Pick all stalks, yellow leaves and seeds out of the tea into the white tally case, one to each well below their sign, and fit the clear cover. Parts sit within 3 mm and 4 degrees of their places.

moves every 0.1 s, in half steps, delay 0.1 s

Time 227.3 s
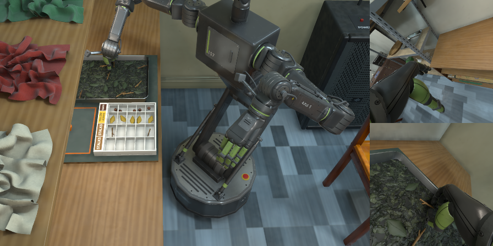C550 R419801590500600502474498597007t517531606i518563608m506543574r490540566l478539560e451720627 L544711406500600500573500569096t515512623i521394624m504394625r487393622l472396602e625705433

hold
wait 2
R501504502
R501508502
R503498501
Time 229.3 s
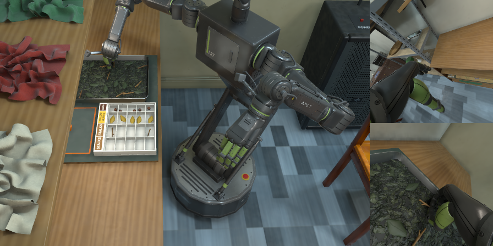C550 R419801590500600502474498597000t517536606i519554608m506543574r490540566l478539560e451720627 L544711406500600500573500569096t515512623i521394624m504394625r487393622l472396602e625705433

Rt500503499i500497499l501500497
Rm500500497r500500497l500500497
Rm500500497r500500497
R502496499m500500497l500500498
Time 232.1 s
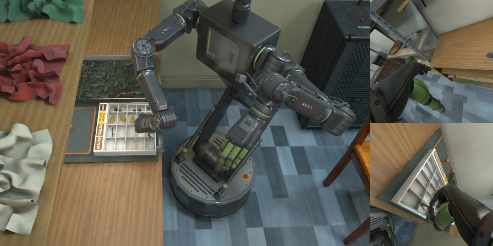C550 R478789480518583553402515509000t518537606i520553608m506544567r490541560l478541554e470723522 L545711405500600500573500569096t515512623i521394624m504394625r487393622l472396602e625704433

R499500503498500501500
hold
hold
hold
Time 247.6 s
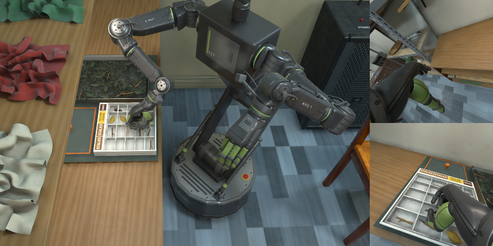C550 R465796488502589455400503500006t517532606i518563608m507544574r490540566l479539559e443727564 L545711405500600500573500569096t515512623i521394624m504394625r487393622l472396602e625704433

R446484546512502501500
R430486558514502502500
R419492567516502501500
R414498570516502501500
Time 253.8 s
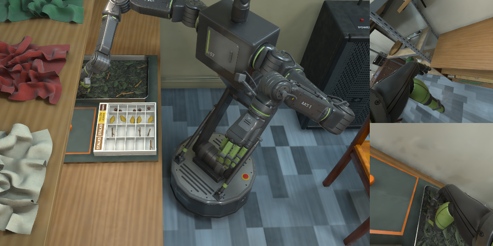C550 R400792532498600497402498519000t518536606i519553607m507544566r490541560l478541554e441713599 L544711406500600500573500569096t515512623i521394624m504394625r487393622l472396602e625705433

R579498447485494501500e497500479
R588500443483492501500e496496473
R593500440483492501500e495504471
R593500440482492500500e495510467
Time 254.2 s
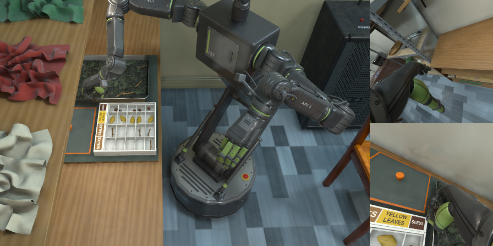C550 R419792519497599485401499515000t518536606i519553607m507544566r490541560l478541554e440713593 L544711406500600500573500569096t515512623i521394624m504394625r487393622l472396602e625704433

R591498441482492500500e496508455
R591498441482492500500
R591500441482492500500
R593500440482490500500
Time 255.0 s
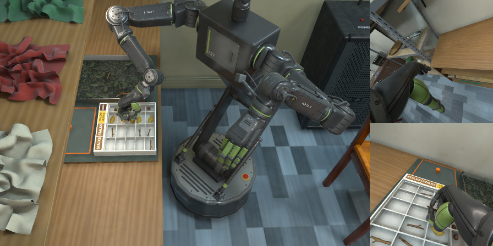C550 R458791492500591459400502503000t518536606i519553607m507544566r490541560l478541554e441721568 L545711405500600500573500569096t515512623i521394624m504394625r487393622l472396602e625704433

R553500468490494498500
R533498480493496499500
R514498491
hold
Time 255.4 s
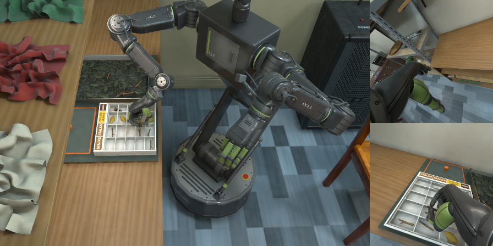C550 R466791486502589455400503500000t518536606i519553607m507544566r490541560l478541554e443723561 L545711405500600500573500569096t515512623i521394624m504394625r487393622l472396602e625705433

hold
R500498504
R501498502
R501498493
R502498481
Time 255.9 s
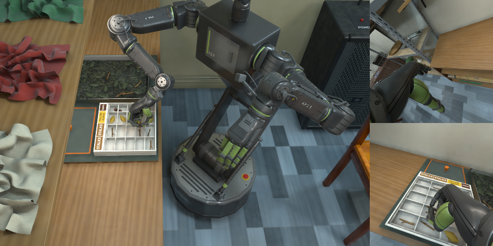C550 R466791485503589455400503500000t518536606i519553607m507544566r490541560l478541554e443723561 L545711405500600500573500569096t515512623i521394624m504394625r487393622l472396602e625705433

R503498465
R504498452
R502498448
R502496448
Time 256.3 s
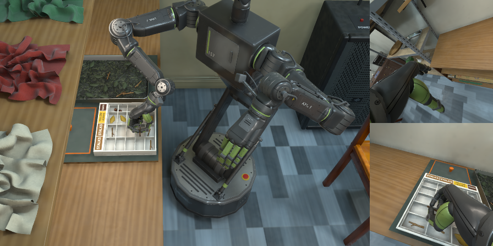C550 R467792475503589455400503500000t518536606i519553607m507544566r490541560l478541554e446724553 L545711405500600500573500569096t515512623i521394624m504394625r487393622l472396602e625705433

R502496462
R502500477
R499514489
R499528498
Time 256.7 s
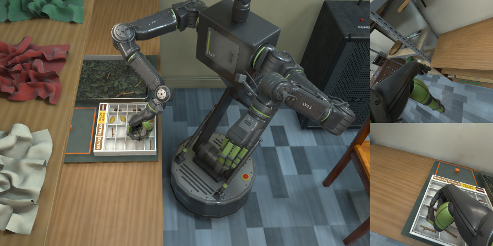C550 R467793469503589455400503500000t518536606i519553607m507544566r490541560l478541554e449725549 L545711405500600500573500569096t515512623i521394624m504394625r487393622l472396602e625705433

R499536503
R502536504
R501520502
hold
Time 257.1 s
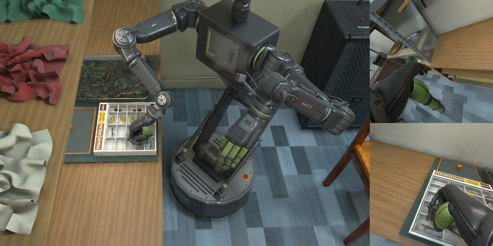C550 R468800469503589455400503500000t518536606i519553607m507544566r490541560l478541554e450729548 L544711405500600500573500569096t515512623i521394624m504394625r487393622l472396602e625705433

R499498503
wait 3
R500496504
hold
hold
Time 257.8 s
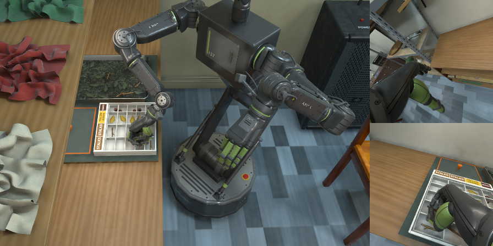C550 R467800469503589455400503500000t518536606i519553607m507544566r490541560l478541554e449729548 L545711405500600500573500569096t515512623i521394624m504394625r487393622l472396602e625705433

R499498503
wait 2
Rt500501500i500499499
Rt500499500i500499500
Rt500498500i500502500
Rt500496500i499505500
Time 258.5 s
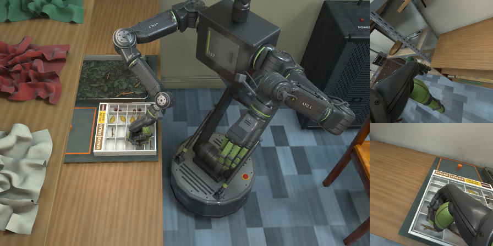C550 R467800469503589455400503500000t518536606i519552607m507544566r490541560l478541554e449729548 L545711405500600500573500569096t515512623i521394624m504394625r487393622l472396602e625705433

Rt500495501i499509500m500500502r500500502l500500501
Rt500497500m500499503r500500503l500499503
Rt500499500m500498504r500500503l500499504
Ri500502501m499500505r500500503l501499503
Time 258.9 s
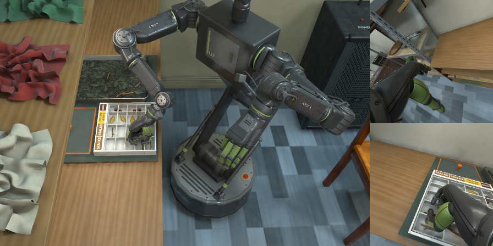C550 R467800469503589455400503500005t517531606i518561607m507543569r490541562l478540556e449729548 L545711405500600500573500569096t515512623i521394624m504394625r487393622l472396602e625705433

Rm499501504l501499502
Rm500501503r500500502
R501496502r500500502l500500501
R501492502l500500501
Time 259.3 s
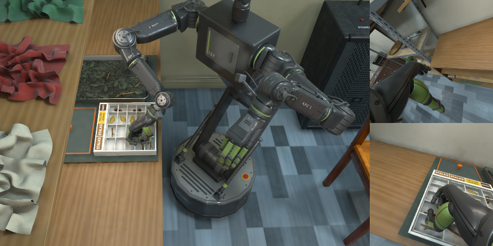C550 R467800469503589455400503500006t517532606i518562608m506543573r490541565l479539559e449729548 L545711405500600500573500569096t515512623i521394624m504394625r487393622l472396602e625705433

R499486503
R500482504
R495482504
R485482505503500501500
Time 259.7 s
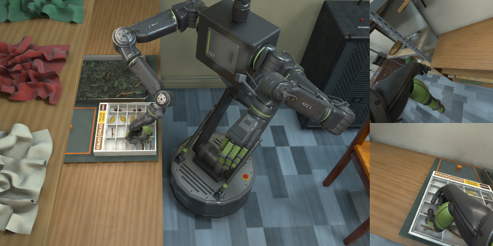C550 R467797469503589455400503500006t517532606i518562608m507543574r490541566l479539559e449727549 L545711405500600500573500569096t515512623i521394624m504394625r487393622l472396602e625705433

R466482507507502501500
R445482511509504500500
R424486521512504501500
R406490531514504502500
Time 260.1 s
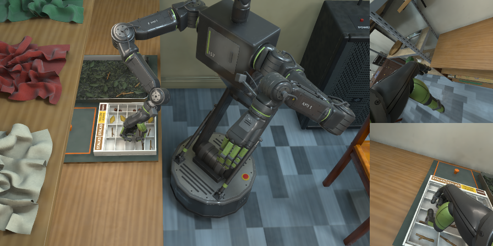C550 R456794471501592461400502502006t517532606i518562608m507543574r490541566l479539559e446723553 L545711405500600500573500569096t515512623i521394624m504394625r487393622l472396602e625705433

R397496549516504501500
R397496567513504500500
R397496591513504500500
R405498612516504501500e480478592
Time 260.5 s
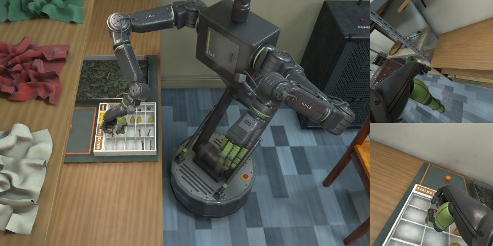C550 R436794483500595470400501505006t517532606i518562608m507543574r490541566l479539559e441719568 L544711405500600500573500569096t515512623i521394624m504394625r487393622l472396602e625705433

R415498634516504501500e486476606 Le500498500
R426498653516504501500
R447500667515504499500
R468500679515504499500
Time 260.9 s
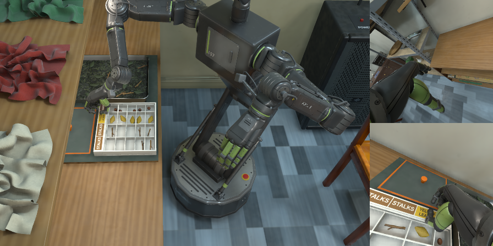C550 R418794513498598482400500508006t517532606i518562608m507543574r490541566l479539559e440715595 L544711405500600500573500569096t515512623i521394624m504394625r487393622l472396602e625704434

R489498682514506502500
R512500683516506501500
R530502665515504499500
R540506645513504498500
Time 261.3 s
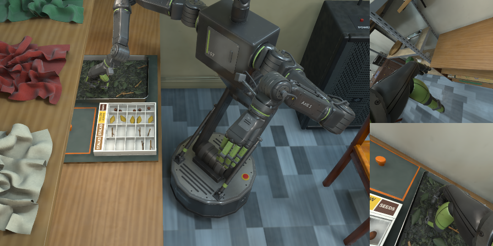C550 R417794553498600493401498511006t517532606i518562608m507543574r490541566l479539559e452717628 L544711406500600500573500569096t515512623i521394624m504394625r487393622l472396602e625704434

R538508608511504499500
R527510571509502500500
R515508537506502499500
hold
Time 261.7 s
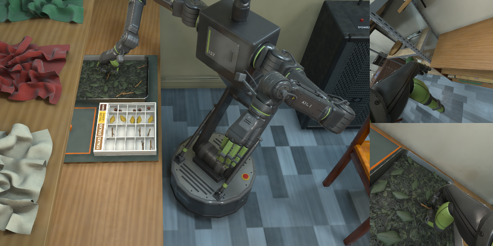C550 R424796574498600500401498513006t517532606i518562608m507543574r490541566l479539559e463720642 L544711406500600500573500569096t515512623i521394624m504394625r487393622l472396602e625704433

hold
R500498500
hold
R500504500
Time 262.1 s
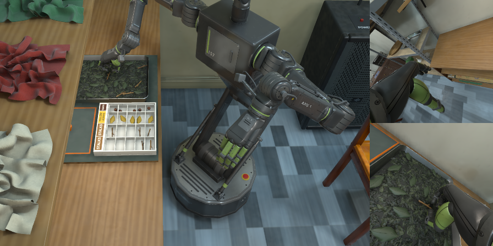C550 R424796574498600500401498513006t517532606i518562608m507543574r490541566l479539559e463720642 L544711406500600500573500569096t515512623i521394624m504394625r487393622l472396602e625704433

R494514496
R490522494
R491524491
R493518495
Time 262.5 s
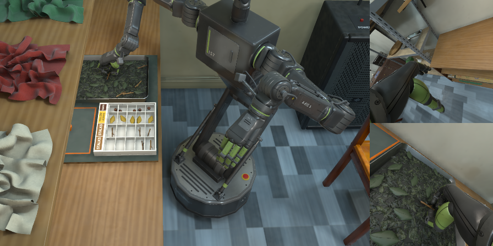C550 R422800573498600500401498513006t517532606i518562608m507543574r490541566l479539559e460720638 L544711406500600500573500569096t515512623i521394624m504394625r487393622l472396602e625704433

R497508499
hold
Ri499501500
hold
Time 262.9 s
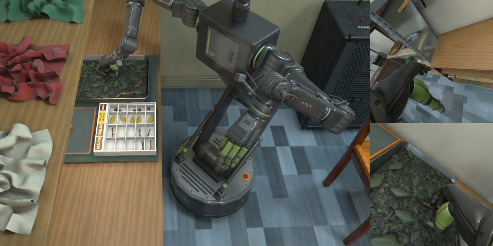C550 R421801573498600500401498513006t517532606i518562607m507543574r490541566l479539559e459720638 L544711406500600500573500569096t515512623i521394624m504394625r487393622l472396602e625704433

hold
Rt500500501
R502500499
Ri499501501
Rt500499501i500500501
R503500501
hold
Rt500504500i500495500
R503500501
R503498501i501495500
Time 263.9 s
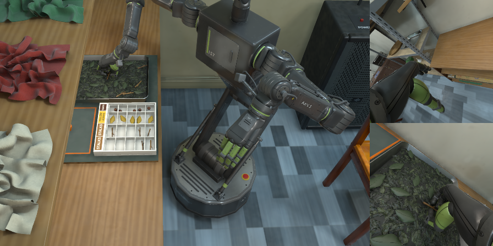C550 R422801573498600500401498513001t517535606i518559608m507543574r490541566l479539559e459720637 L544711406500600500573500569096t515512623i521394624m504394625r487393622l472396602e625704433

Rt500502500i500495500
Ri500495500
Rt500502500i500495500
Rt500499499i500499499
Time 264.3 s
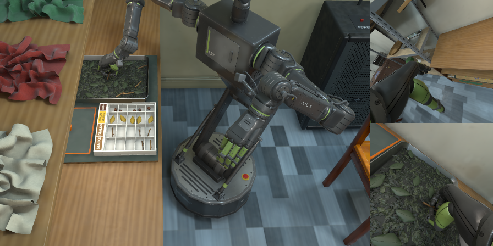C550 R422801572498600500401498513000t517537607i519554608m507543574r490541566l479539559e459720637 L544711406500600500573500569096t515512623i521394624m504394625r487393622l472396602e625704433

Rt501501498i501498498m500500498r500500498l500501498
Rm500500497r500500497l501500497
Rt500502499i500497499m500500497l501500497
Rt500502500m500500497r500500497l500500498
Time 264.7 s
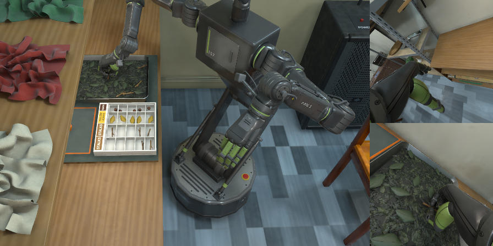C550 R422801573498600500401498513000t518537605i519553607m507543571r490541563l479539557e459720637 L544711406500600500573500569096t515512623i521394624m504394625r487393622l472396602e625704433

Rm500500497r500500497l500500498
Rm500500497l500501498
R502496499r500501498
R505478487504500500500m500501498l500501499
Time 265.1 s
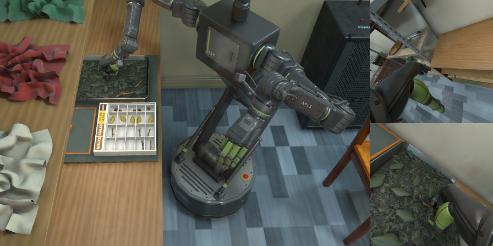C550 R422801572498600501401498513000t517536606i519553607m507543567r490541560l479540554e459720637 L544711406500600500573500569096t515512623i521394624m504394625r487393622l472396602e625704433

R512460470509498500500
R523450442515498499500
R532454418521498499500
R538470398528496498500t500504498
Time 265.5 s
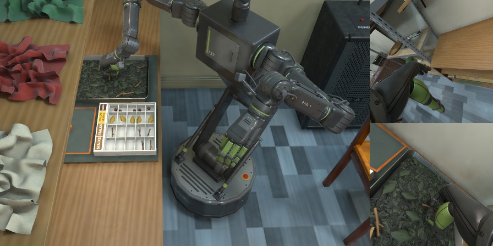C550 R426792561499599511401497512000t517536606i519552607m507544566r490541560l479540554e450718625 L544711406500600500573500569096t515512623i521394624m504394625r487393622l472396602e625704433

R542488389532496498500
R544498388532496498500
R547500385532496498500
R548500386532496498500e500488314 Le500500500
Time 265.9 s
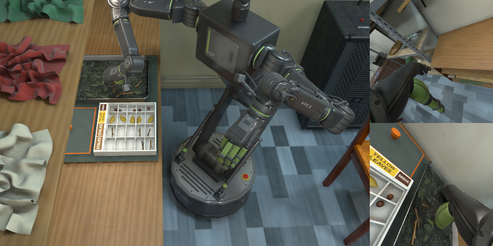C550 R435791537500594535400497508000t517537606i519553607m507544566r490541560l479540554e439717587 L544711405500600500573500569096t515512623i521394624m504394625r487393622l472396602e625704433

R546500387532494498500e525472311
R543498386531494501500e547474320
R545498385531496501500e562500342
R545498385531496501500e574528358
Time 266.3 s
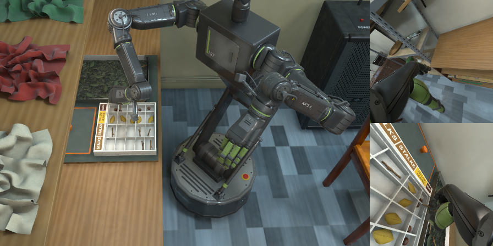C550 R445791513499582557400496504000t517537606i519553607m507544566r490541560l479540554e449713548 L545711405500600500573500569096t515512623i521394624m504394625r487393622l472396602e625704434

R545502390529496500500e586542373 Le497500499
R540500399527496500500e594546391
R535502415525496501500e598550409
R526500439516496501500e582536434
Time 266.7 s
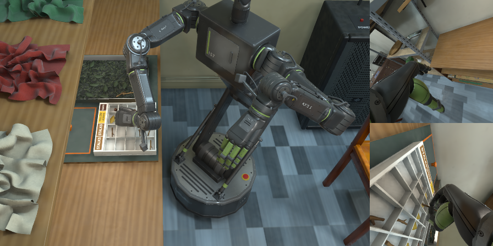C550 R455791491497568574400496500000t517537606i519553607m507544566r490541560l479540554e469724524 L545711405500600500573500569096t515512623i521394624m504394625r487393622l472396602e625705434

R516498464510496502500
R504500485
R499498498
hold
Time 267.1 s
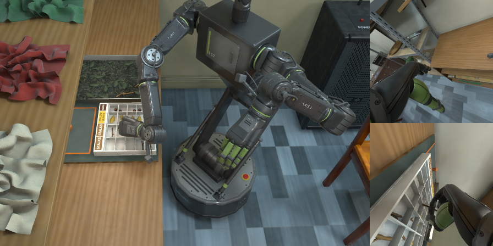C550 R457791486496564577400495498000t517537606i519553607m507544566r490541560l479540554e476726518 L545711405500600500573500569096t515512623i521394624m504394625r487393622l472396602e625704433

hold
hold
hold
hold
R500496504
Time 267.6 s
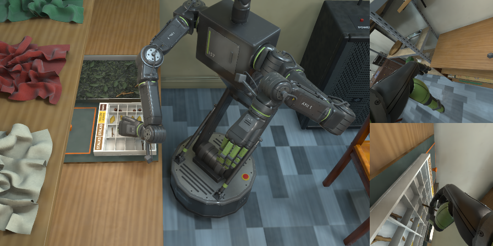C550 R457791486495564576400495498000t517537606i519553607m507544566r490541560l479540554e476726518 L545711405500600500573500569096t515512623i521394624m504394625r487393622l472396602e625704434

hold
hold
hold
R499502503
R499508503
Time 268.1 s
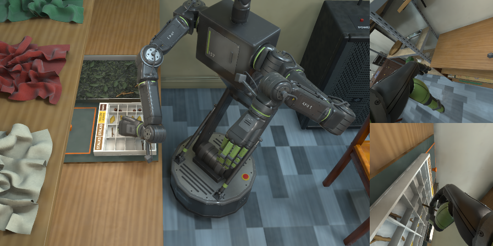C550 R456791486495564576400495498000t517537606i519553607m507544566r490541560l479540554e476726519 L545711405500600500573500569096t515512623i521394624m504394625r487393622l472396602e625704434

R502514504
R502520504
R502522504e510530497
R504520503e509532500
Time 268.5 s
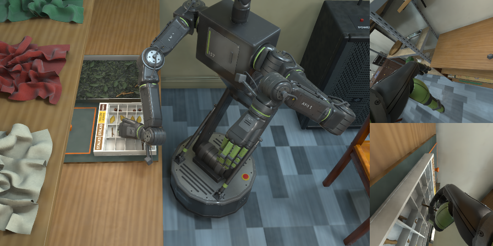C550 R457795486495564576400495498000t517537606i519553607m507544566r490541560l479540554e477730518 L545711405500600500573500569096t515512623i521394624m504394625r487393622l472396602e625704433

R502516504e509526500
R502510504e508518498
R500504504
hold
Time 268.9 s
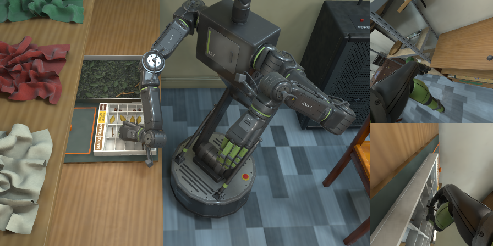C550 R457798486495564576400495498000t517537606i519553607m507544566r490541560l479540554e478734519 L544711405500600500573500569096t515512623i521394624m504394625r487393622l472396602e625704434

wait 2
Rt500502499i500499499
Rt501500500i500499500
Rt500498500i500502500
Rt500495500i499505500
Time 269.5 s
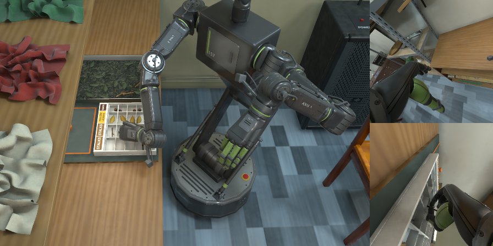C550 R457798486495564576400495498000t518536606i519553607m507544566r490541560l479540554e478734519 L545711405500600500573500569096t515512623i521394624m504394625r487393622l472396602e625704434

Rt500494500i499509500m500500502r500500502l500500501
Rt500497500l500499503
Rl500499504
Ri500502500m499499505r500500502l500499504
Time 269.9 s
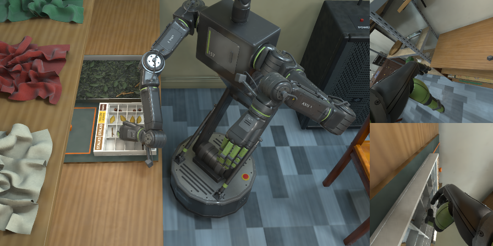C550 R457798486495564576400495498006t518531606i518561607m507544568r490541561l478540556e478734519 L545711405500600500573500569096t515512623i521394624m504394625r487393622l472396602e625704434

Rl500500502
Rm500500505r500500502l501500501
R501496502r500500502l501500501
R501492502
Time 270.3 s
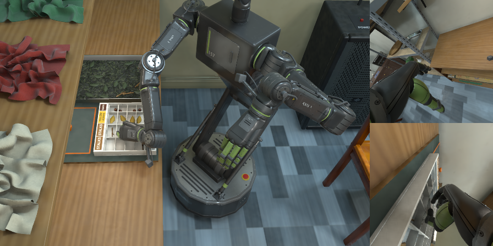C550 R457798486495564576400495498006t518532606i518563607m506543573r490541563l479539559e478734519 L545711405500600500573500569096t515512623i521394624m504394625r487393622l472396602e625704434

R500488504r500499502
R500484504e500482496
R501482511497502499500e491476500
R502484523493506499500e473472513
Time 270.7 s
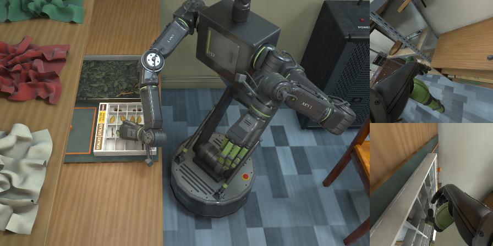C550 R457796486495565576400495498006t518532606i518563607m507544574r490540566l479539560e476730519 L544711405500600500573500569096t515512623i521394624m504394625r487393622l472396602e625704434

R500488547485512501500e447468532
R501488572476518500500e426450553
R502488597470524501500e416444571
R504492611466528503500e414456590
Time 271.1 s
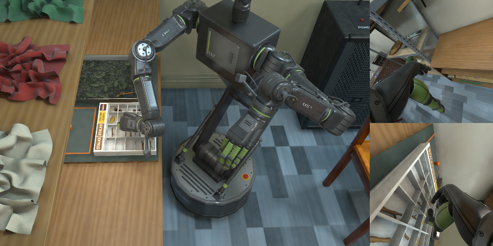C550 R458794497502574567401495509006t518532606i518563607m507544574r490540566l479539560e461720531 L544711405500600500573500569096t515512623i521394624m504394625r487393622l472396602e625704433

R508496618464530504500e423462603 Le500500500
R508496618463532506500
R509496620464532508500
R509496617466530512500
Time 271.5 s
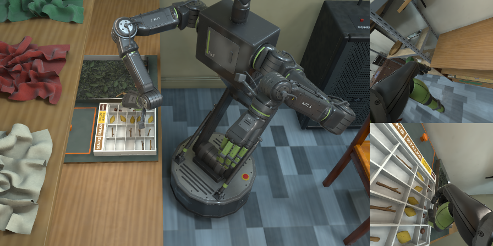C550 R459794521511590543405496532006t518532606i518563607m507544574r490540566l479539560e445713555 L544711406500600500573500569096t515512623i521394624m504394625r487393622l472396602e625704434

R509498617467530514500
R510498619468532515500
R510500610470530516500
R511504601473526517500
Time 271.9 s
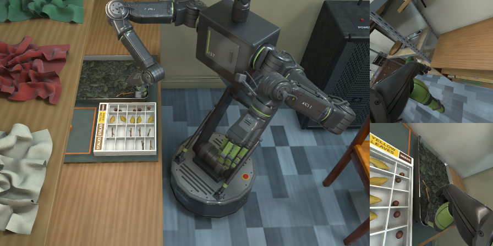C550 R461793545507598517416497553006t518532606i518563607m507544574r490540566l479539560e440713581 L544711406500600500573500569096t515512623i521394624m504394625r487393622l472396602e625704434

R509508580478520515500
R506510555486514509500
R504508531494508505500
hold
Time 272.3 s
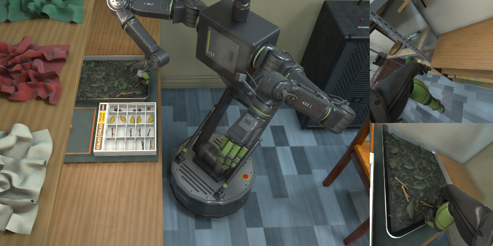C550 R462795560499600502424498565006t518532606i518563607m507544574r490540566l479539560e440716595 L544711406500600500573500569096t515512623i521394624m504394625r487393622l472396602e625704434

hold
R500498500500500500500
hold
R499496503
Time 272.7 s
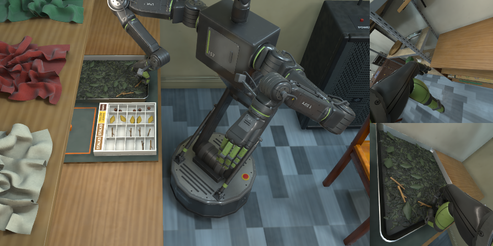C550 R462796560498600501424498565006t518532606i518563607m507544574r490540566l479539560e440716595 L544711405500600500573500569096t515512623i521394624m504394625r487393622l472396602e625704434

R499492503
R496490502
R493490499
R490500498
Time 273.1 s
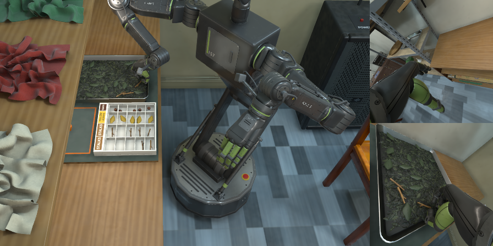C550 R461794560499600501424498565006t518532606i518563607m507544574r490540566l479539560e440715596 L544711406500600500573500569096t515512623i521394624m504394625r487393622l472396602e625704434

R491518500500502500500
R492532502
R496534500
R498526501
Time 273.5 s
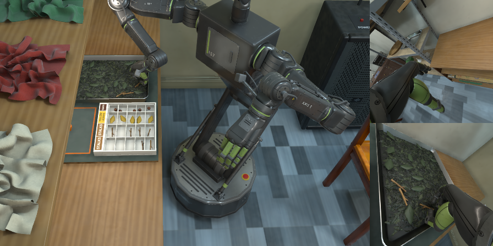C550 R459799560499600502425498566006t518532606i518563607m507544574r490540566l479539560e440718595 L544711406500600500573500569096t515512623i521394624m504394625r487393622l472396602e625704434

hold
R499500503
hold
hold
